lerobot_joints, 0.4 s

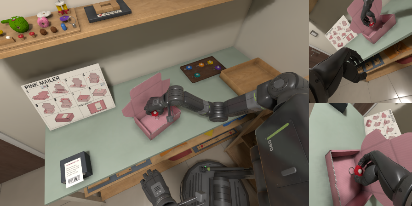R joints 26 12 -11 109 3 -96 3, 505 -230 941, 1 -20 -98, 100 9 0, 37, tips 15 19 124, 21 72 126, 4 72 126, -13 65 121, -28 67 109. L joints 60 55 -69 122 63 -51 16, 421 115 983, 9 -11 -99, -64 76 -14, 40, tips 15 -20 124, 21 -74 125, 4 -75 126, -12 -75 121, -28 -76 110. Torso joints 354. Base. Camera 387 203 1640, 15 -58 -80, -98 -20 -4
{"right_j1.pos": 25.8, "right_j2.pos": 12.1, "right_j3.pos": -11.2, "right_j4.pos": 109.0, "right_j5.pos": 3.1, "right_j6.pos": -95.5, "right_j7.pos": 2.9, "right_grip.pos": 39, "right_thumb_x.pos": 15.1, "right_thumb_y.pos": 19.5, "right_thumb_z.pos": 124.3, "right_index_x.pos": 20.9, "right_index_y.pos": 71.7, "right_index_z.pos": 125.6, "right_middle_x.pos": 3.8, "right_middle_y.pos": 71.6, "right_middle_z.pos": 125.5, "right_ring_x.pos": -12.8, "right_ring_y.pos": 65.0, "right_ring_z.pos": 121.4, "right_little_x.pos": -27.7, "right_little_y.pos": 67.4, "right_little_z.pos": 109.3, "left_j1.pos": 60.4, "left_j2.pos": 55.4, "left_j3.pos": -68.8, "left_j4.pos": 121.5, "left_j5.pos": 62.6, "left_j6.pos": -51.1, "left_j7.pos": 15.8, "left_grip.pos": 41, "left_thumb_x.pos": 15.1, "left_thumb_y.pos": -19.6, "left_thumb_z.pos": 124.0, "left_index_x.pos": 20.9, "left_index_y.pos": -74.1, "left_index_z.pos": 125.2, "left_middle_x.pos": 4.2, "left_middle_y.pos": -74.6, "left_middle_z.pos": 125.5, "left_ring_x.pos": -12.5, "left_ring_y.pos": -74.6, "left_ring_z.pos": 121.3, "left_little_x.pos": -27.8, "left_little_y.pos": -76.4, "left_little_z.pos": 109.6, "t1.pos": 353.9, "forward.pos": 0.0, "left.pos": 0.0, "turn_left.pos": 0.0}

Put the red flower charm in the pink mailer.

{"right_j1.pos": 25.8, "right_j2.pos": 12.5, "right_j3.pos": -16.4, "right_j4.pos": 102.6, "right_j5.pos": 1.6, "right_j6.pos": -89.3, "right_j7.pos": 8.5, "right_grip.pos": 23, "right_thumb_x.pos": 15.1, "right_thumb_y.pos": 27.5, "right_thumb_z.pos": 123.4, "right_index_x.pos": 20.7, "right_index_y.pos": 67.4, "right_index_z.pos": 124.9, "right_middle_x.pos": 4.1, "right_middle_y.pos": 68.5, "right_middle_z.pos": 124.9, "right_ring_x.pos": -12.8, "right_ring_y.pos": 65.0, "right_ring_z.pos": 121.4, "right_little_x.pos": -27.7, "right_little_y.pos": 68.1, "right_little_z.pos": 109.3, "left_j1.pos": 60.4, "left_j2.pos": 55.5, "left_j3.pos": -68.8, "left_j4.pos": 121.5, "left_j5.pos": 62.6, "left_j6.pos": -51.1, "left_j7.pos": 15.8, "left_grip.pos": 42, "left_thumb_x.pos": 15.2, "left_thumb_y.pos": -19.3, "left_thumb_z.pos": 124.0, "left_index_x.pos": 20.9, "left_index_y.pos": -74.2, "left_index_z.pos": 125.2, "left_middle_x.pos": 4.2, "left_middle_y.pos": -73.9, "left_middle_z.pos": 125.5, "left_ring_x.pos": -12.5, "left_ring_y.pos": -74.6, "left_ring_z.pos": 121.3, "left_little_x.pos": -27.8, "left_little_y.pos": -76.6, "left_little_z.pos": 109.6, "t1.pos": 353.9, "forward.pos": 0.0, "left.pos": -0.2, "turn_left.pos": 0.0}
